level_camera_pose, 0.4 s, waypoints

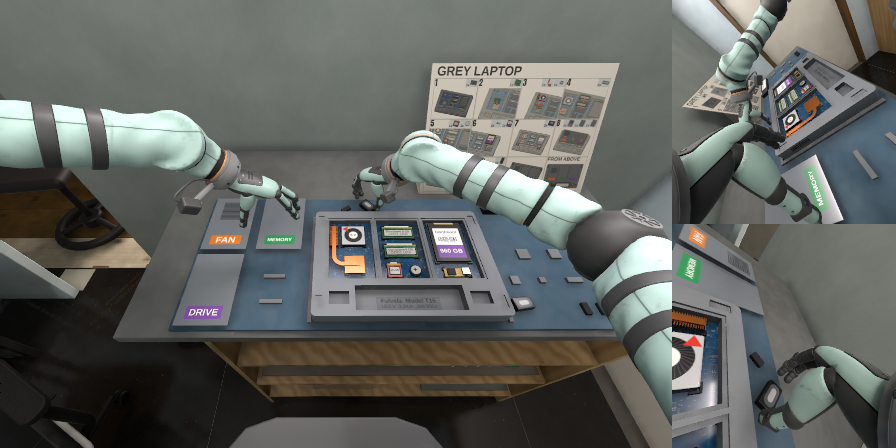R 77 488 478, 0 100 0, -66 0 75, 46, tips 13 10 105, 20 69 106, 5 69 105. L -126 411 355, 0 100 0, -96 0 -26, 81, tips 13 10 103, 20 -89 104, 5 -89 105. Base. Head 0 43. Camera 525, 0 77 64, 100 0 0
R519622369500600500434500575046t500500500i500500500m500500500 L468603339500600500404500474081t500500500i500500500m500500500 B500500500 E500500

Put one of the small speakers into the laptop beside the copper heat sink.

R519625370500600500434500575046 L468603339500600500404500474080
